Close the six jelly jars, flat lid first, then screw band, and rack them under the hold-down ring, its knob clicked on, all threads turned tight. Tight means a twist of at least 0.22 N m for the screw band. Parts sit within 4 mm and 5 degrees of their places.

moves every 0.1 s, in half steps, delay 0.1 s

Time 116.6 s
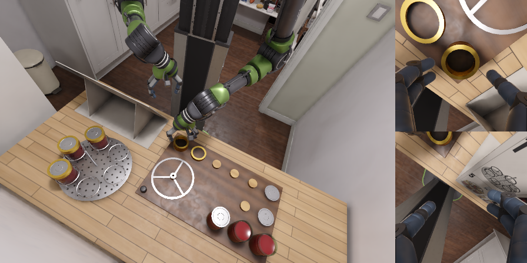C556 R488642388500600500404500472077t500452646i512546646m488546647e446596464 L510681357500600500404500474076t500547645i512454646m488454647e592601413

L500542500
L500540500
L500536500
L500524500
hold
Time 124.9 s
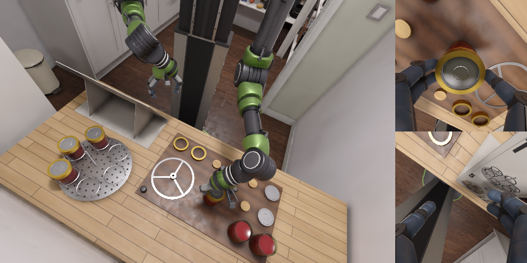C556 R488642387500600500404500472077t500452646i512546646m488546647e446596464 L542669300502600499404502472065t500541645i512459647m488459647e566607395

L481500596499392502500
L483502580498406501500
L486508560498424501500
L490516539498448501500
L494520521
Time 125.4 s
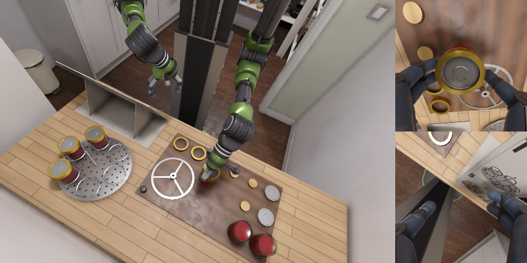C556 R488642388500600500404500472077t500452646i512546646m488546647e447596464 L539670317502600500444501417065t500541645i512459647m488459647e573604414

L497518512500512500500
L498510506501552498500
L499504504501588498500
L499504504500610500500
L499504502502620501500
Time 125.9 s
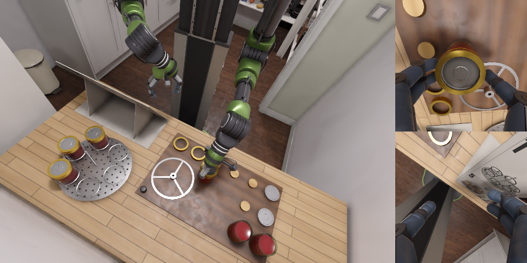C556 R488642387500600500404500472077t500452646i512546646m488546647e446596464 L538672319503600499427501432065t500541645i512459647m488459647e571604413

L499504502502626501500
L499502502502626501500
L499502502502628501500
L499502502502628501500
L499504502502624501500
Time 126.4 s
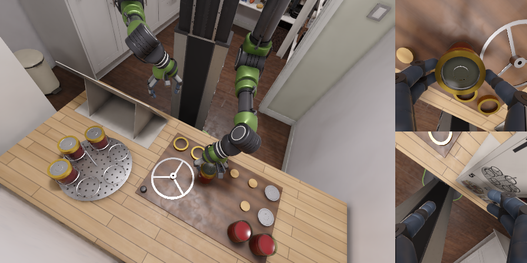C556 R488643387500600500404500472077t500452646i512546646m488546647e446596464 L538672319501600497401502513065t500541645i512459647m488459647e567607402

L499502502504610501500
L499502504504592499500
L501502504502560499500
L501502504502532499500
hold
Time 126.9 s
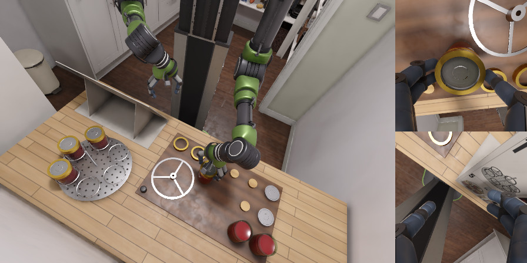C556 R488643387500600500404500472077t500452646i512546646m488546647e446596464 L538673319499600497430502572065t500541645i512459647m488459647e566607392

hold
hold
R520508480503492497500 L501506504t500490499i500508499m500507499
R542518457508484494500 Lt500497500i500503500m500503500
R573532428515474491500 Lt500501500i500499500m500499500
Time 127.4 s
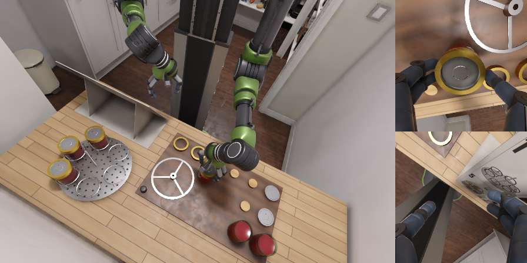C556 R491644385501600501405502469077t500452646i512546646m488546647e447598460 L538673319500600498431501573066t500541645i512458646m488458647e566607392

R593542407521468491500 L501504502499500504500t500503500i500498500m500498500
R603548391523462492500 L507504506488506515500t500504500i500497500m500497500
R606548381520458493500 L512502509473512530500t500504500i500497500m500496500
R602548378516456496500 L517504513458520551500t500506500i500495500m500495500
R600546378511456497500 L521510516445524568500t500505500m500496500
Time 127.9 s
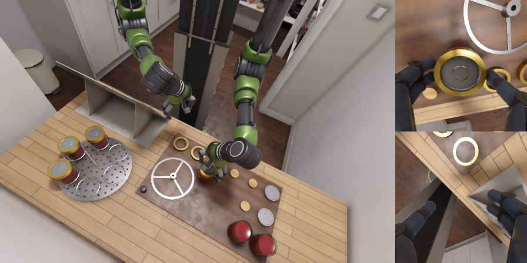C556 R508653366504599516415511449077t500452646i512546646m488546647e459607423 L538674320490599490434501575074t500546645i512454647m488454647e566607399

R595546376504456499500 L519518515439526581500
R589544373496454501500 L516528510438526585500
R584540371487446503500 L511534505443526584500
R579536372481436501500 L508538500450524580500
R570530382476422496500 L504536499459522570500
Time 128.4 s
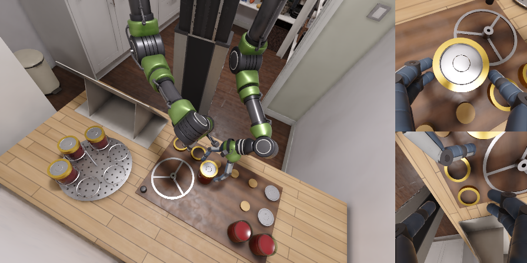C556 R529663336497599514441510420077t500452646i512546646m488546647e478599389 L541679321431562462451499587081t500550645i512451646m488452647e563607400

R560524396476412490500 L502532499466518559500
R543526424480422489500 L500526500475514547500
R527528451486440490500 L498522501480510538500
R510534478491466494500 L495518503487508527500
R503532490 L495512503491506518500
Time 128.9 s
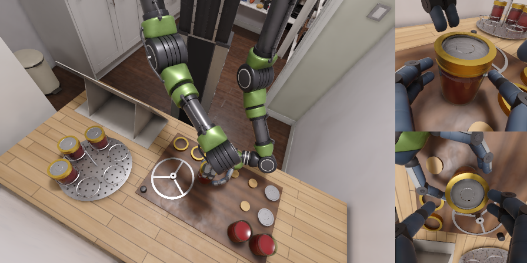C556 R538669320499600501486501401077t500452646i512546646m488546647e492585371 L541684320412526461460500591081t500550645i512451646m488452647e572606379

R498524499 L497506503496504509500
hold
hold
hold
hold
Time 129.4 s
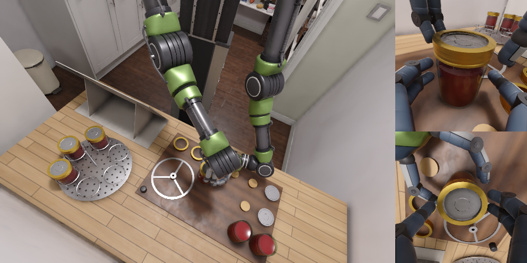C556 R538672319500600500488500401077t500452646i512546646m488546647e493583370 L540685320410521462461500592081t500550645i512451646m488452647e575605373

hold
L498498501
L497498503
R497498503
hold
hold
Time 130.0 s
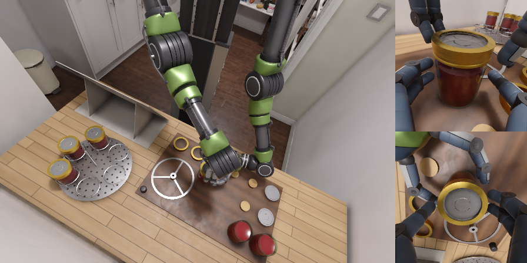C556 R538672319500600500488500401077t500452646i512546646m488546647e493584370 L540685320410521462461500592081t500550645i512451646m488452647e574605374

hold
hold
R499498502t500508500i500491500m500492500 L498496501t500492500i500509500m500508500
R501498502501498498500t500502500i500497500m500498500 Lt500488500i500512500m500511500
Rt500512499i500490500m500491500 Lt500489500i500511500m500511500
Rt500520496i500484498m500484498 Lt500498500i500502500m500501500
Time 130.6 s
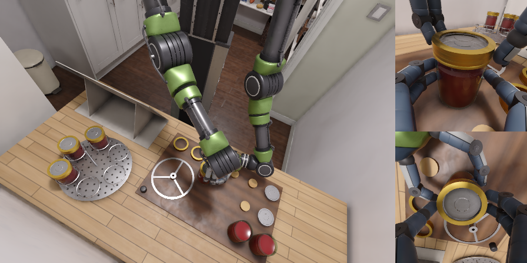C556 R538672319500600500489500401066t500459646i512541646m488542647e493583370 L540685320410521462461500592066t500542646i512458647m488459647e574605374

R499498502t500527494i500478497m500478497 L499496502t500495499i500504499m500503499
R499498502500504500500 L499496502499498502500t500490498i500508499m500507499
R499498502500532500500t500529492i500474495m500474495 L499496504499492502500
R499500502500564500500t500529493 L499498504500484500500t500487498i500512499m500511499
R499502502500598500500t500528493 L496498507500474500500t500488499
R497502503500618500500 L496498509500468500500
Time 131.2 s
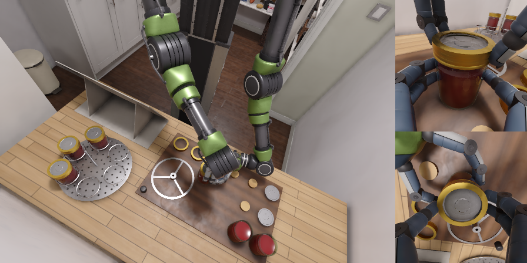C556 R538673319500600500462500408063t500461645i512540646m488541646e489587373 L540684320413521456455500589064t500540645i512459646m488459647e572606379

R497502503500630500500 L496498509500464500500i500512499
R499502504501634498500 L496498509500462500500
R499502502499634498500 L496498507498462499500
R499502502499634498500 L496498507498462499500
R499502502498634499500 L496498507500462500500
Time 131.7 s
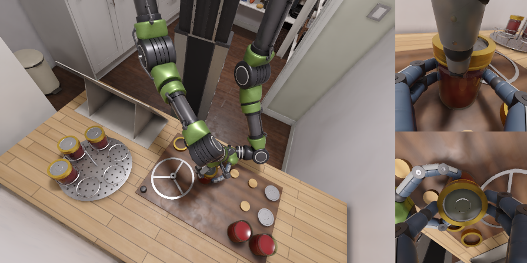C556 R538673319499600500406499466063t500460645i512540646m488541646e479598388 L540684321425521437436500577064t500540645i512459646m488459647e565607393

R499502502499632498500 L494498507500464500500
R499502502499616498500 L495498505500468500500
R499502502499596498500 L495498505498472499500
R499502502498562499500
hold
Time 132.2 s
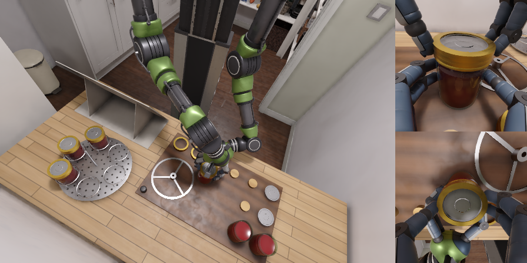C556 R538673319500600501411500547063t500460645i512540646m488541646e476602398 L539684321441521422420500560064t500541645i512459646m488459647e560606403

hold
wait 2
R499498502t500521496i500481497m500480497 Lt500490499i500509499m500508499
R499496502t500507500i500493500m500493500 Lt500497500i500503500m500503500
Rt500499500i500501500m500501500 L498498501500500500500t500501500i500499500m500499500
R499496502498494499500t500498500i500502500m500502500 L499498502500502500500t500502500i500498500m500498500
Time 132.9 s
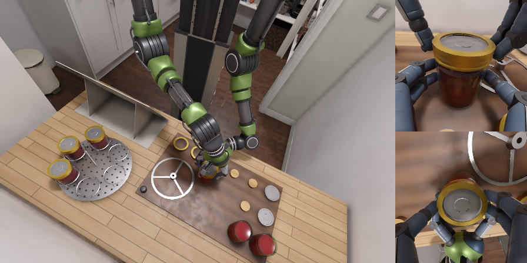C556 R538673319500600500416500554067t500458645i512542646m488543647e475603399 L539684321443521420419500558067t500542645i512458646m488458647e559606404

R499498504500468500500t500497500i500503500m500503500 L499498502500508500500t500503500i500497500m500497500
R499498504500436500500t500497500i500504500m500504500 L502498501500516500500t500504500i500496500m500496500
R499500504500404500500t500495500i500504500m500504500 L502498499500526500500
R499500502500384500500t500496500i500502500m500501500 L505498497500532500500t500503500i500499500
R500498500501372498500 L505498497500536500500
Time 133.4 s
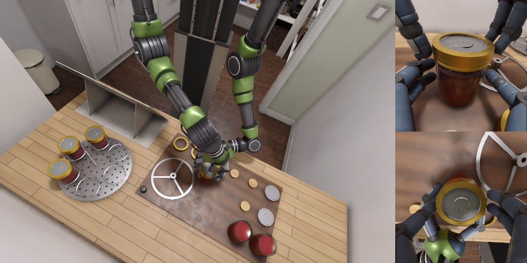C556 R538673319499600500400499503077t500453645i512546646m488547647e477601394 L539684321432521429428500569075t500546645i512454646m488454647e562607398

R500496500501368498500t500499500 L505500497500536500500
R499496502501366498500 L503500497500536500500
R499496504501366498500 L503498497500538500500
R499498504502366501500 L502498499500538500500
R499496504502370501500 L502498499500536500500
